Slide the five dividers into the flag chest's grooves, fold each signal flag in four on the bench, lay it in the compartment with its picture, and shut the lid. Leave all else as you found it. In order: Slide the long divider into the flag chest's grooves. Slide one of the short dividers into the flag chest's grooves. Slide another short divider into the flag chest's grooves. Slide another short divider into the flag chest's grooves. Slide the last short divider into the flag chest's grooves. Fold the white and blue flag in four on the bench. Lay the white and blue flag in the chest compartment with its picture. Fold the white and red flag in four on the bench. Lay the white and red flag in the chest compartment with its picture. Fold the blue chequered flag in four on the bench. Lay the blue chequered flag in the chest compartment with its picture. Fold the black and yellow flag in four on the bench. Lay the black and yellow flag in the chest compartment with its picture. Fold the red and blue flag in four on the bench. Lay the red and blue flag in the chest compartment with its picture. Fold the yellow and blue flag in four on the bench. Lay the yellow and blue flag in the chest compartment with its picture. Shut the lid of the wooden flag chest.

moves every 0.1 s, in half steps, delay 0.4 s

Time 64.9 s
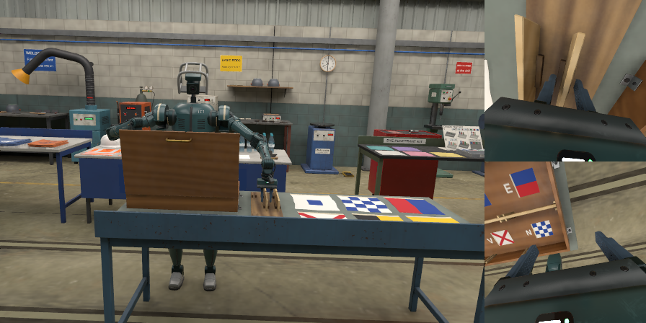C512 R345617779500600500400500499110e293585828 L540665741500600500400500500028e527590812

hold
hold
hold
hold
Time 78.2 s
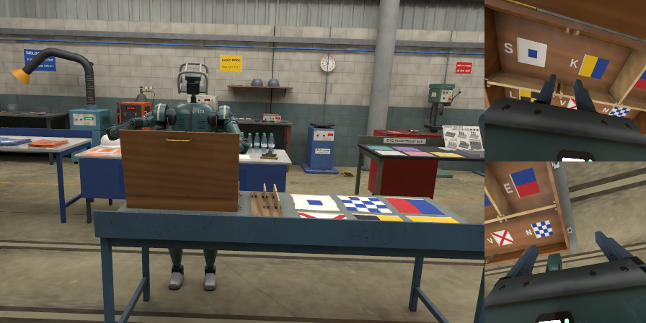C512 R345617779500600500400500499110e293585829 L450642746499600500400499500036e504594798

L593502492
L593502492
L593502492
L593502492
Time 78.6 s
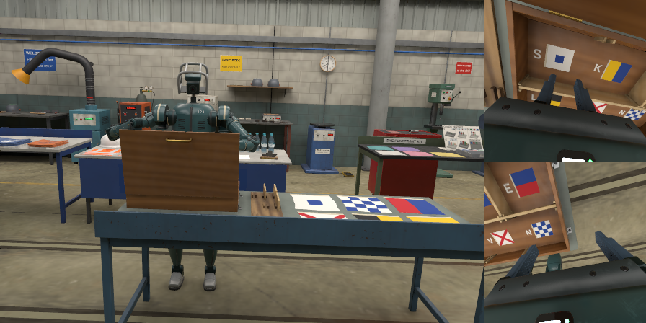C512 R345617779500600500400500499110e293586828 L471642747499600500400499500036e518592805

L591502491
L594502490
L594504490
L591502491e520480514
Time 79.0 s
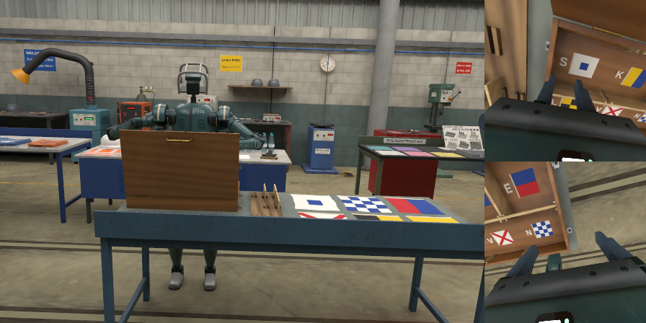C512 R345617779500600500400500499110e293586828 L491642746499600501400499500036e526589811

L595502493499500497500
L594502490
L593504492
L591502491
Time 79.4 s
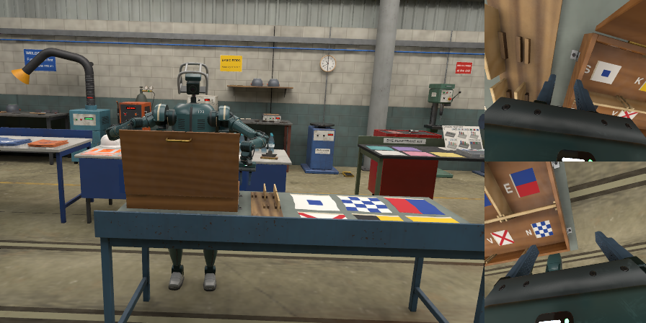C512 R345617779500600500400500499110e293586828 L514643744499600501400499500036e533585816

L594502490
L591506491
L584514492
L560530491
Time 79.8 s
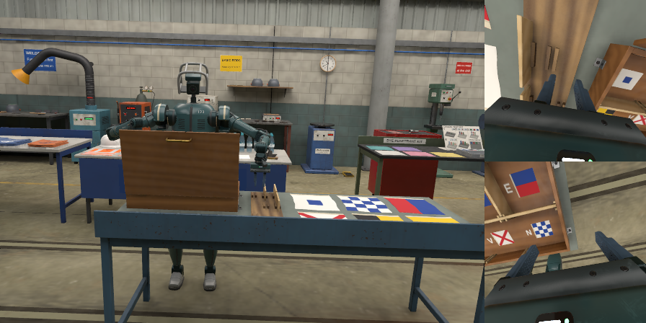C512 R345617779500600500400500499110e293586828 L534643743500600500400500500036e534583817

L532544493
L513544495
L504536497
hold
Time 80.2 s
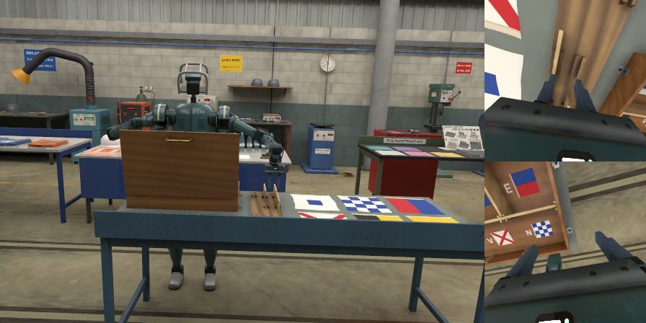C512 R345617779500600500400500499110e294586828 L553645741499600500400499500036e530582811

L500506500
hold
hold
L498500499
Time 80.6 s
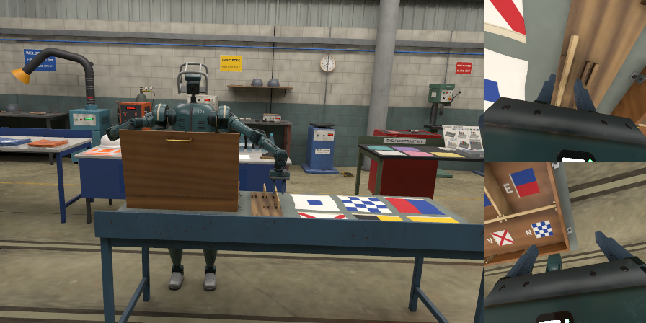C512 R345617779500600500400500499110e293586828 L556653741500600500400500500036e526583808

hold
hold
hold
R500504500 L500504500
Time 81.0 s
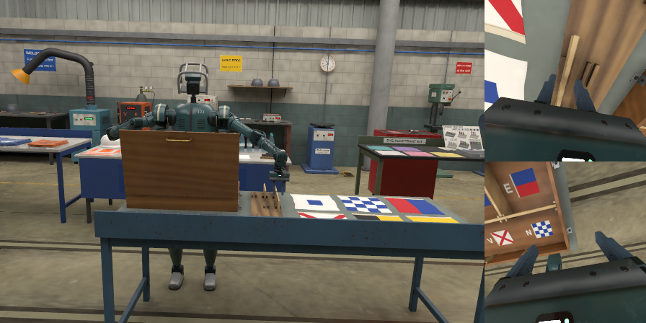C512 R345617779500600500400500499110e294586828 L556654741500600500400500500036e525584807

R500518500e500518500 L500518500e497514496
R500534500e500534500 L500534500e497530496
R500544500e499540502 L500544500e495538496
R500542500e499536502 L500542500e495536496
R500532500e498532499 L500532500e501532498
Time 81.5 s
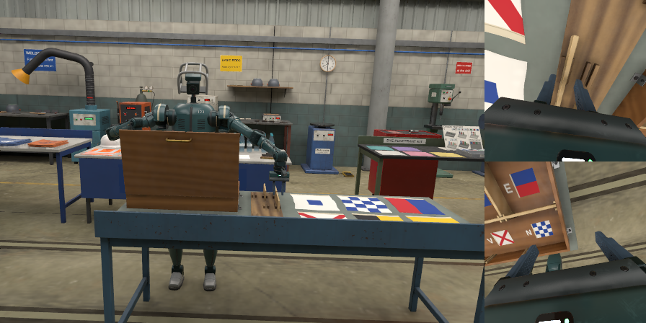C512 R345617779500600500400500499110e294587829 L556655741500600500400500500036e525585807

R500518500e500526496 L500518500e507526504
Le507514504
hold
hold
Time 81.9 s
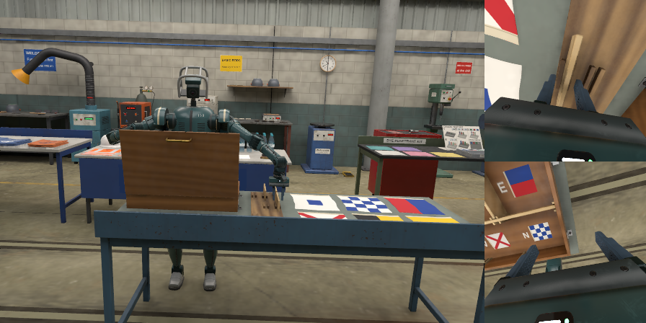C512 R345627779500600500400500499110e294595829 L556664741500600500400500500036e524593807

hold
L500500500500500500464
L500500500
hold
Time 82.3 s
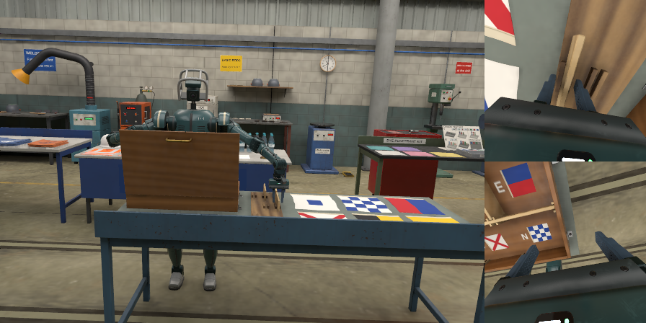C512 R345628779500600500400500499110e294597828 L556665741500600500400500500036e525594807

hold
hold
hold
hold
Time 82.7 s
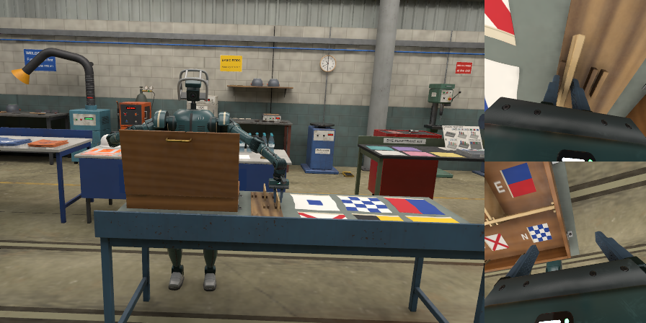C512 R345628779500600500400500499110e294597828 L556665741500600500400500500018e525594807

hold
R500496500 L500498500
R500484500e500484500 L500486500e499484497
R500468500e500466500 L500468500e499466497
R500458500e499456502 L500456500e499454497
R500458500e499456502 L500456500e498454499
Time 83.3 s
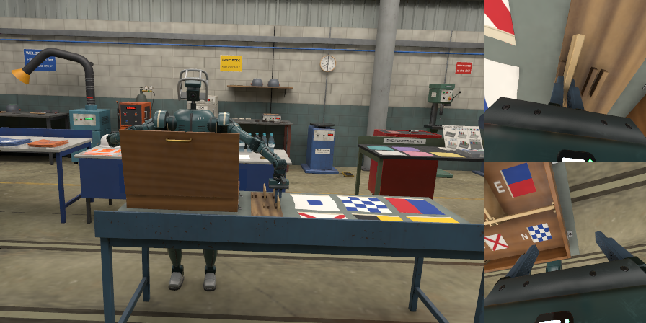C512 R345628779500600500400500499110e294597828 L556665741500600500400500500008e525594807

R500466500e500462500 L500464500e498462499
R500480500e501478498 L500480500
L500494500
hold
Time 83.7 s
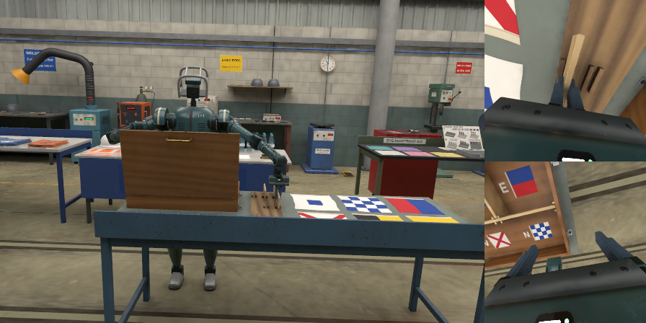C512 R345622779500600500400500499110e294591828 L556659741500600500400500500008e525588807

hold
hold
R500500500 L500486500
L500470500
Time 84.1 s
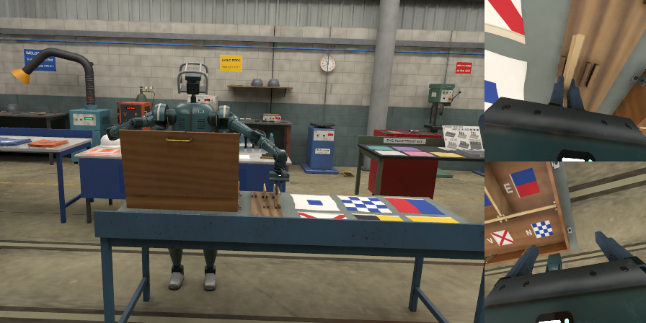C512 R345617779500600500400500499110e294585828 L556654741500600500400500500008e525583807

L499454502
L492444503
L470446512
L444454524
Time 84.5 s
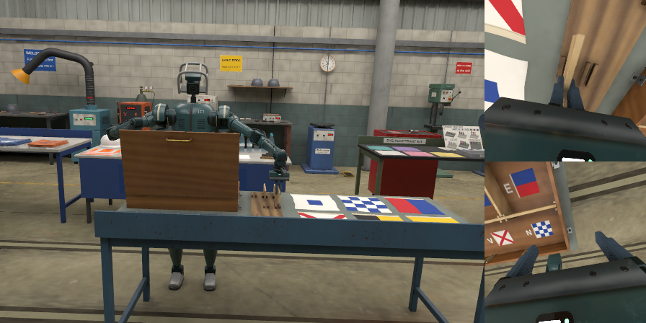C512 R345617779500600500400500499110e294585828 L556652741500600500400500500008e526583808

L426468533
L417480533
L410488530e520496528
L405492525e512496517
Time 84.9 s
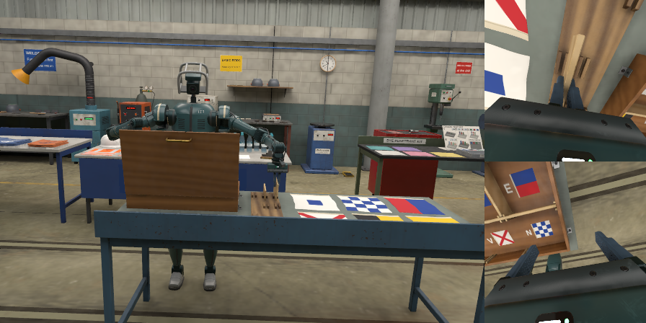C512 R345617779500600500400500499110e294585828 L550640743501600500400501500008e534581816

L407494517e499506502
L404498511
L404500505
L404500500
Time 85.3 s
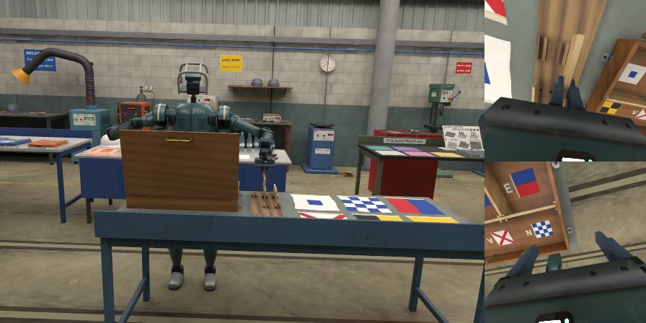C512 R345617779500600500400500499110e294586828 L533637748501600500400501500008e539580823

L404500500
L405500498
L404500500
L404500500
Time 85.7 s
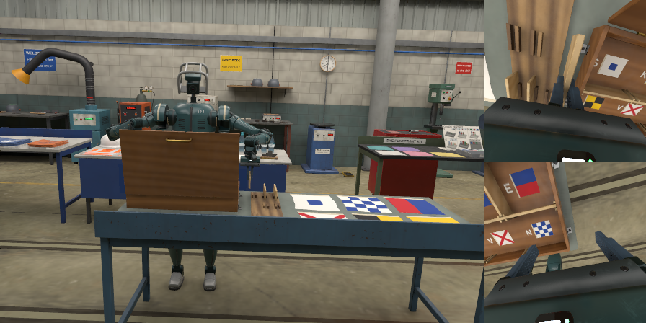C512 R345617779500600500400500499110e294586828 L512636750500600500400500500008e537583821

L404500500
L407500499
L407500499499502502500e453508464
L407502499e450506465
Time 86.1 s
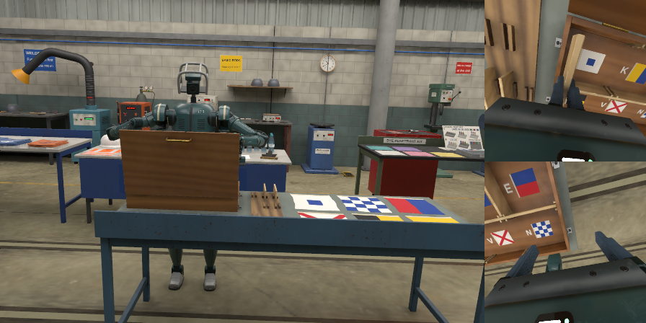C512 R345617779500600500400500499110e294586828 L489636749500600500400500500008e528588812

L407510495
L410522492
L426530488
L444534486
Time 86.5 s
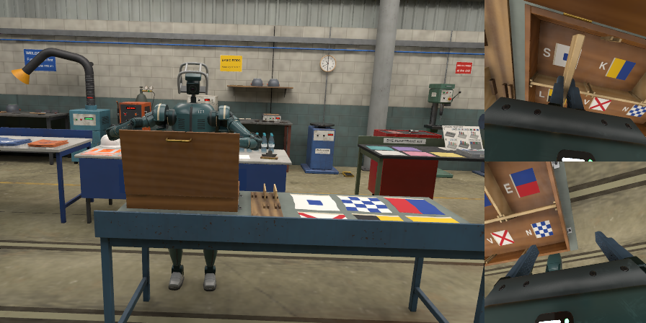C512 R345617779500600500400500499110e294585828 L469636748500600500400500500008e518590804

L461530488
L471522490
L485512495
hold
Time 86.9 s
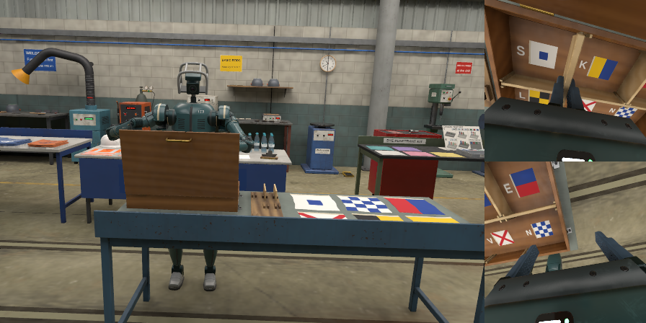C512 R345617779500600500400500499110e294585828 L454642746500600500400500501008e508593799

L500500500
hold
hold
hold
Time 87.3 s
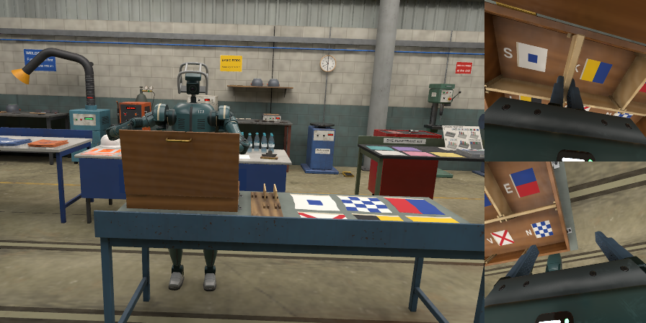C512 R345617779500600500400500499110e294585828 L449646744500600500400500500008e502595797

hold
L500500500
L500502500500498500500
L498504499
L498506499
L498506499
L500506500
L500506500
L500506500
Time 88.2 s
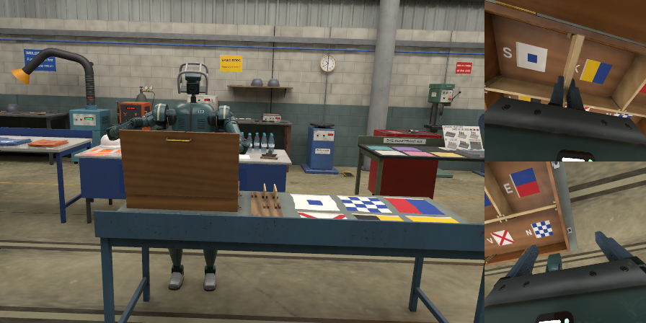C512 R345617779500600500400500499110e294585828 L449646744500600500400500500008e501595797

L501504498
L501504498
L500504500
L500506500
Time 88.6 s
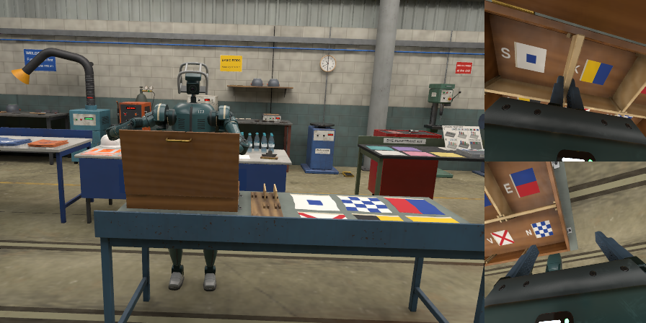C512 R345617779500600500400500499110e294585828 L448648744500600500400500500008e501595797

L500508500
L500510500
L500510500
L500512500
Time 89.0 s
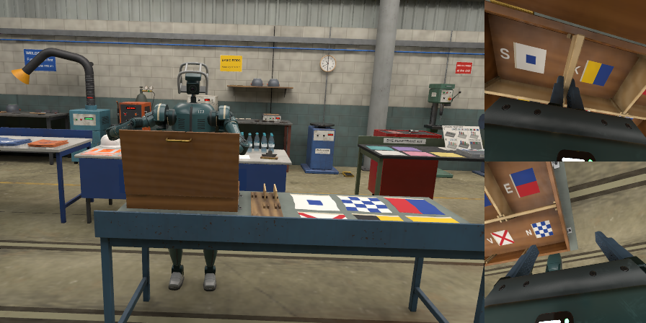C512 R345617779500600500400500499110e294585828 L449649744500600500400500500008e501596797

L500512500
L500512500
L500510500
L500510500
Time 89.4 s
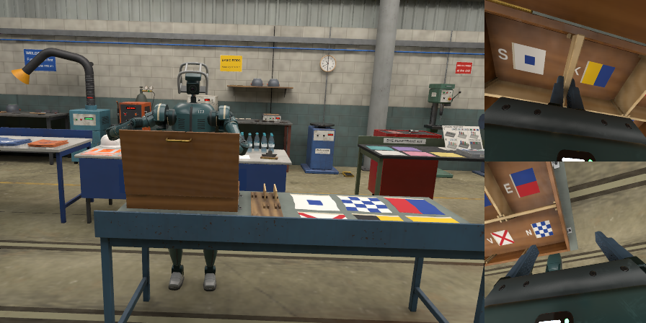C512 R345617779500600500400500499110e294585828 L449651744500600500400500500008e501596798

L500510500
L500512500
L500512500
L500512500
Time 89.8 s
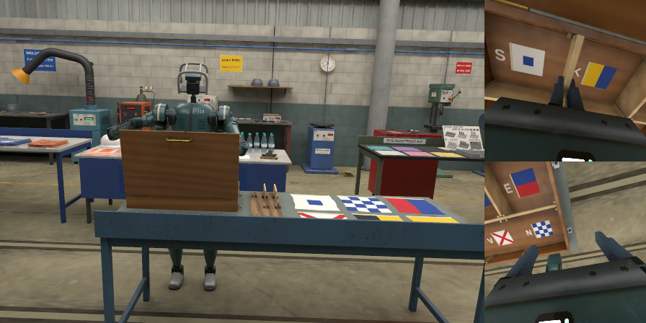C512 R345617779500600500400500499110e294585828 L449653744500600500400500500008e500597798

L500510500
L500510500
L500512500
L500512500
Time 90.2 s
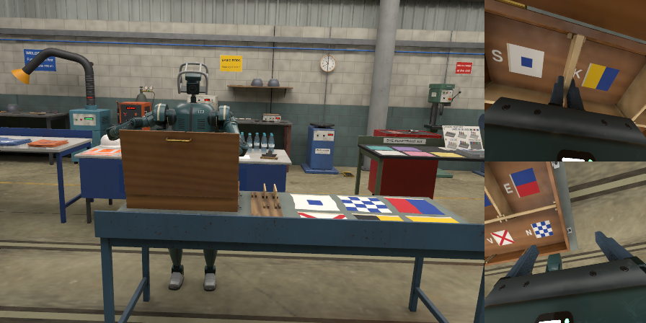C512 R345617779500600500400500499110e294585828 L449656744500600500400500500008e500598799

L500510500
L500510500
L500512500
L498512499
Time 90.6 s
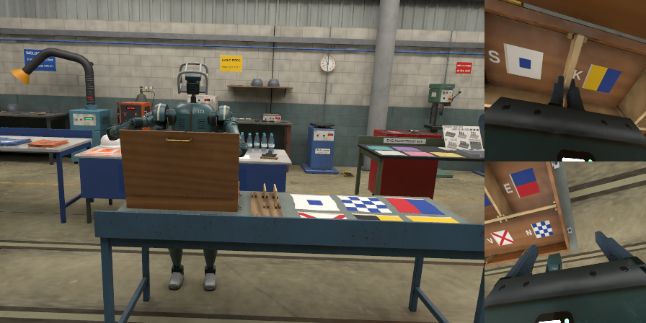C512 R345617779500600500400500499110e294585828 L449658744500600500400500500008e499599799

L500510500
L500510500
L500512500
L500512500
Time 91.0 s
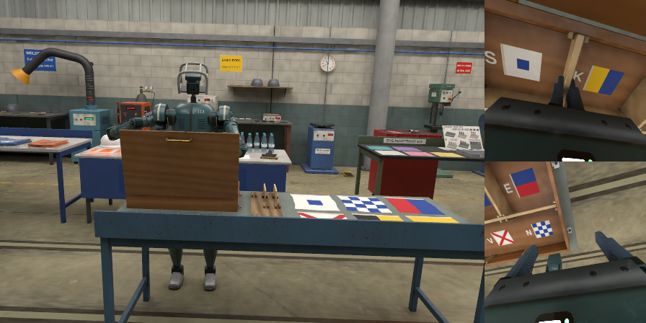C512 R345617779500600500400500499110e294585828 L448661744500600500400500500008e498600799

L500510500
L500510500
L500508500
L500500500
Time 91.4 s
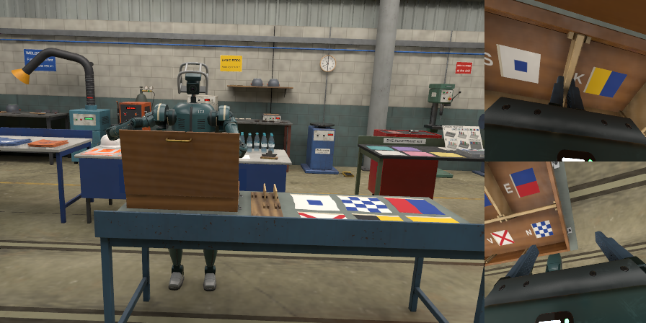C512 R345617779500600500400500499110e294585828 L448663744500600500400500500008e498601800

hold
hold
hold
hold
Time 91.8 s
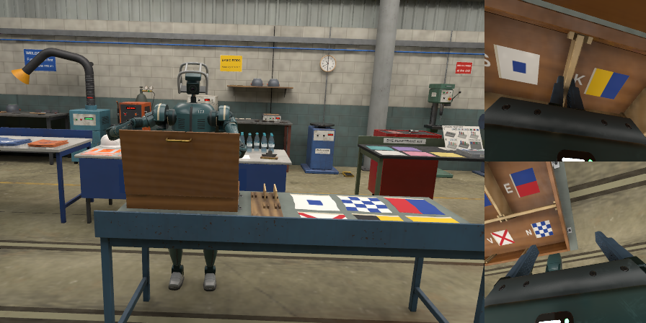C512 R345617780500600500400500499110e294585828 L448665744500600500400500500008e497601800

hold
L500500500500500500528
hold
hold
hold
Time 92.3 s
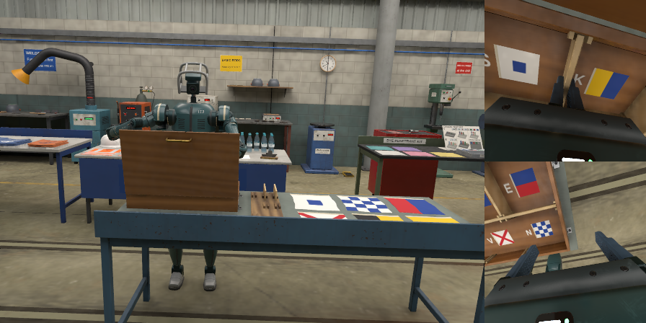C512 R345617779500600500400500499110e294585828 L448665744500600500400500500008e497601800

hold
hold
hold
hold
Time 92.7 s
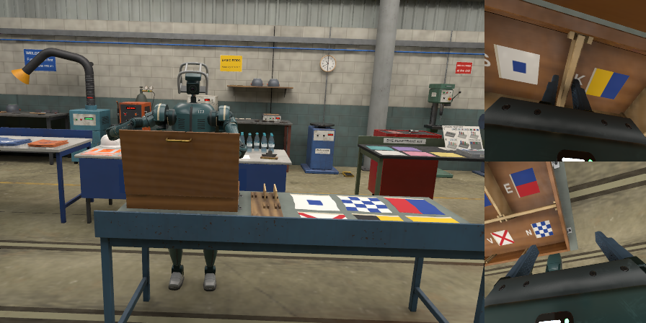C512 R345617779500600500400500499110e294585828 L448665744500600500400500500030e497601800

L500488500
L500472500
L500454500
L502444501
L508430502
L518426509
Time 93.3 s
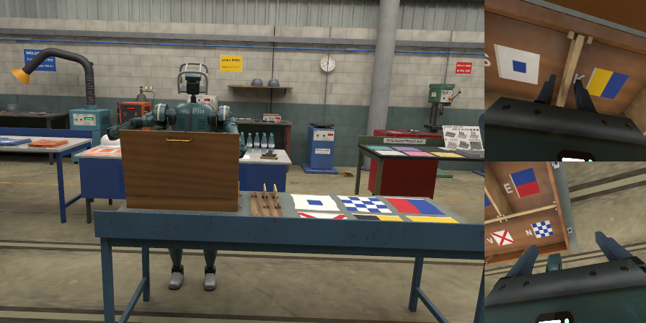C512 R345617779500600500400500499110e294585828 L448664744500600500400500500036e498601800

L543444521
L567470531
L580490537
L582498538e575490543
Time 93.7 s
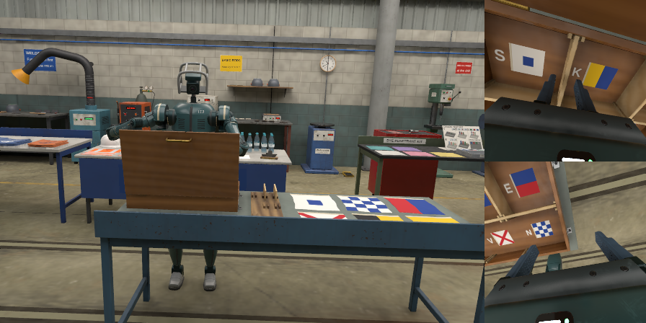C512 R345617779500600500400500499110e294585828 L449652744500600500400500500036e501597798

L581500539
L584500539
L582500538
L583500536
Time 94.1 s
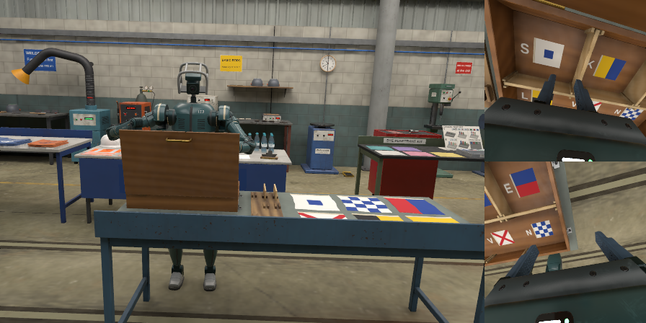C512 R345617779500600500400500499110e294585828 L462643750500600500400500500036e513595804

L584500539
L584500539
L582498538
L582498538
